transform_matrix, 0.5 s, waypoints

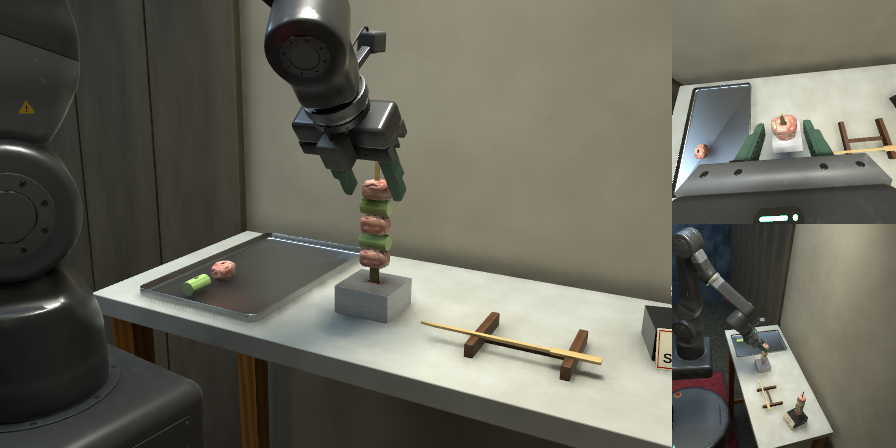R 423 -148 160, 63 8 -78, 12 -99 0, 54. Camera -230 -580 332, 77 57 -27, 60 -80 0
matrix: 0.770 0.116 0.627 0.423 0.088 -0.993 0.075 -0.148 0.632 -0.002 -0.775 0.160; gripper: 0.054

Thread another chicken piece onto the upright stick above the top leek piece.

matrix: 0.770 0.116 0.627 0.368 0.088 -0.993 0.076 -0.154 0.632 -0.003 -0.775 0.190; gripper: 0.086
